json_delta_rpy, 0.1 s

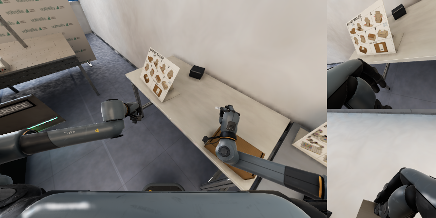R 478 -311 223, 89 -22 -40, 36 -21 91, 0, tips 17 40 123, 24 51 125, 6 54 124, -14 43 56. L 467 148 171, 0 -1 -100, -99 14 0, 36, tips 16 -20 124, 26 -73 125, 6 -73 124, -15 -73 121. Base. Head 0 51. Camera 122 0 672, 63 0 -78, 0 -100 0

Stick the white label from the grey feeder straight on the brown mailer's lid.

{"base": {"forward": -10.6, "left": 0.0, "turn_left": 0.1}}
